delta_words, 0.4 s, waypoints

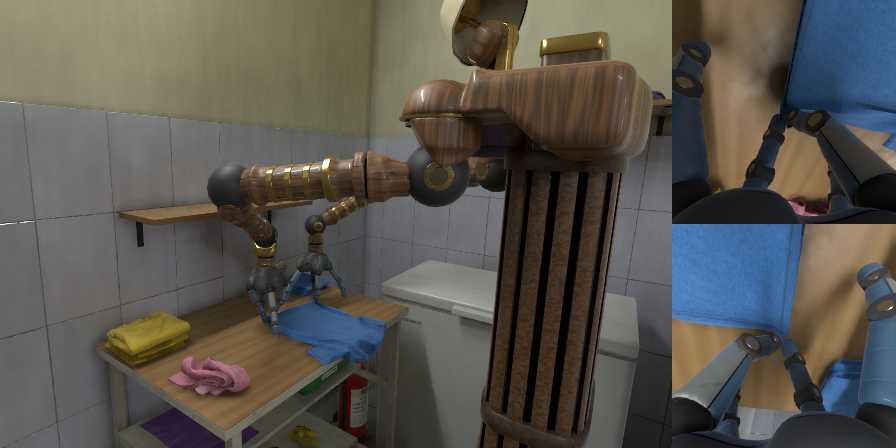R -66 549 1476, 2 100 -1, -25 2 97, 0, tips 0 -10 181, 116 0 177, 0 8 183, -116 0 177. L -218 548 1262, 2 100 -1, 93 -2 36, 0, tips 0 10 182, 116 0 177, 2 -7 182, -116 0 177. Base. Camera 592, 0 17 98, 100 -3 0

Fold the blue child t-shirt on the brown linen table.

R left 22 down 3 away 16 tipaway 1 tipleft 1t500513493i501500499m500481490r500500499 L left 22 down 4 away 14 tipleft 1t500485492i500500500m499519490r500500500 B500500500
